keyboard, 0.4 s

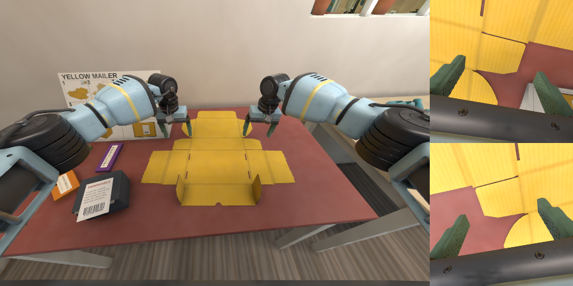R 180 413 457, -7 100 0, -100 -7 0, 95. L -159 415 457, 5 100 0, -100 5 0, 95. Base. Head 0 46. Camera 492, 0 72 69, 100 0 0

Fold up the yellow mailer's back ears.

R> d1 f13 L> d1 f13
